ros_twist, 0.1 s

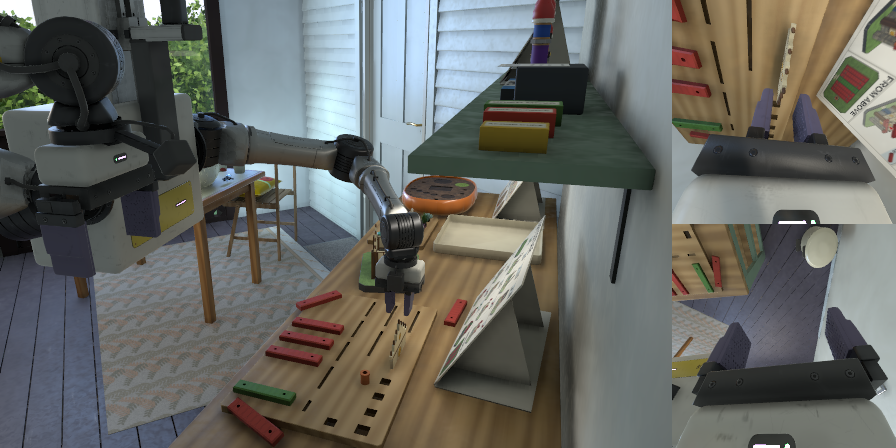R 312 -414 501, 0 0 -100, 0 -100 0, 94. L 514 180 140, 0 0 -100, 100 -9 0, 28. Base. Camera 664 -822 690, -26 91 -34, 96 27 -2

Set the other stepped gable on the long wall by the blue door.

right_twist: {linear: {x: 0.000, y: 0.000, z: 0.000}, angular: {x: 0.00, y: 0.00, z: 0.00}}
right_gripper: {position: 0.094}
left_twist: {linear: {x: -0.001, y: -0.004, z: -0.020}, angular: {x: 0.00, y: 0.00, z: 0.00}}
left_gripper: {position: 0.028}
cmd_vel: {linear: {x: 0.000, y: 0.000}, angular: {z: 0.00}}
